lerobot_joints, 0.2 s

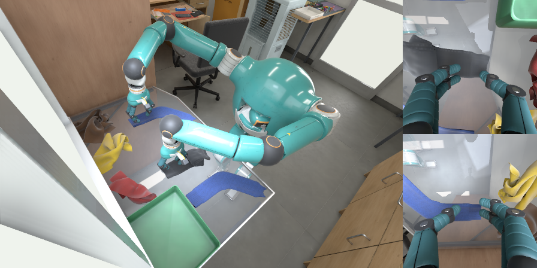R joints 131 82 -100 94 109 -85 41, 537 -319 934, 0 -1 -100, 100 -7 0, 34, tips 0 -26 145, 12 25 147, -12 25 146. L joints 123 22 -77 56 -83 93 55, 568 -68 891, -3 0 -100, 99 -11 -3, 34, tips 0 26 145, 12 -25 147, -12 -25 147. Torso joints 378. Base. Camera 814 227 1574, -50 -38 -78, -71 69 12
{"right_j1.pos": 130.8, "right_j2.pos": 82.4, "right_j3.pos": -99.5, "right_j4.pos": 94.4, "right_j5.pos": 108.6, "right_j6.pos": -84.6, "right_j7.pos": 40.5, "right_grip.pos": 27, "right_thumb_x.pos": 0.0, "right_thumb_y.pos": -26.0, "right_thumb_z.pos": 145.3, "right_index_x.pos": 11.5, "right_index_y.pos": 25.0, "right_index_z.pos": 146.5, "right_middle_x.pos": -11.5, "right_middle_y.pos": 24.8, "right_middle_z.pos": 146.3, "left_j1.pos": 122.6, "left_j2.pos": 21.7, "left_j3.pos": -76.6, "left_j4.pos": 56.0, "left_j5.pos": -82.7, "left_j6.pos": 92.7, "left_j7.pos": 54.6, "left_grip.pos": 27, "left_thumb_x.pos": 0.0, "left_thumb_y.pos": 26.5, "left_thumb_z.pos": 145.2, "left_index_x.pos": 11.5, "left_index_y.pos": -24.9, "left_index_z.pos": 146.8, "left_middle_x.pos": -11.5, "left_middle_y.pos": -24.9, "left_middle_z.pos": 146.8, "t1.pos": 378.0, "forward.pos": 0.0, "left.pos": 0.0, "turn_left.pos": 0.0}

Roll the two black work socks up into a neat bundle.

{"right_j1.pos": 130.8, "right_j2.pos": 82.4, "right_j3.pos": -99.5, "right_j4.pos": 94.4, "right_j5.pos": 108.6, "right_j6.pos": -84.6, "right_j7.pos": 40.6, "right_grip.pos": 27, "right_thumb_x.pos": 0.0, "right_thumb_y.pos": -26.4, "right_thumb_z.pos": 145.2, "right_index_x.pos": 11.5, "right_index_y.pos": 24.5, "right_index_z.pos": 146.0, "right_middle_x.pos": -11.5, "right_middle_y.pos": 24.4, "right_middle_z.pos": 146.3, "left_j1.pos": 121.0, "left_j2.pos": 21.8, "left_j3.pos": -77.5, "left_j4.pos": 57.3, "left_j5.pos": -84.3, "left_j6.pos": 90.3, "left_j7.pos": 55.8, "left_grip.pos": 27, "left_thumb_x.pos": 0.0, "left_thumb_y.pos": 26.3, "left_thumb_z.pos": 145.2, "left_index_x.pos": 11.5, "left_index_y.pos": -25.2, "left_index_z.pos": 146.9, "left_middle_x.pos": -11.5, "left_middle_y.pos": -24.6, "left_middle_z.pos": 146.7, "t1.pos": 378.0, "forward.pos": 0.0, "left.pos": 0.0, "turn_left.pos": 0.0}
